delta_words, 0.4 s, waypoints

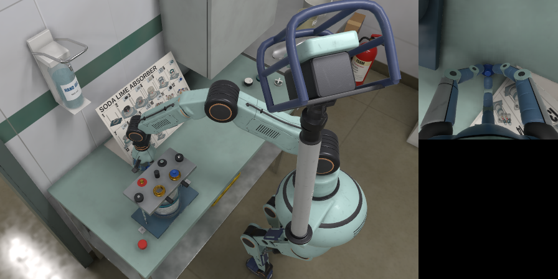R -247 1260 793, 0 100 0, -72 0 70, 20, tips 0 -18 147, 15 9 147, -16 9 147. Base. Camera 1283, 0 80 60, 100 0 0

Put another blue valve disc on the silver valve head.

R down 4 close 1t500500500i500500500m500500500 B500500500
